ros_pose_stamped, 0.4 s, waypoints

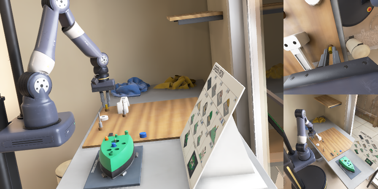R 307 251 843, 0 0 -100, -100 0 0, 13. Base. Camera 591 -1496 1269, -6 97 -22, 99 3 -12
pose: {position: {x: 0.3072, y: 0.2510, z: 0.8431}, orientation: {x: -0.708, y: 0.706, z: -0.001, w: 0.002}}
gripper: {position: 0.0130}
base: {forward: 0.0000, left: 0.0000, turn_left: 0.000}

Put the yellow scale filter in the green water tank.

pose: {position: {x: 0.3071, y: 0.2511, z: 0.8500}, orientation: {x: -0.708, y: 0.706, z: 0.002, w: -0.004}}
gripper: {position: 0.0002}
base: {forward: 0.0000, left: -0.0003, turn_left: 0.000}
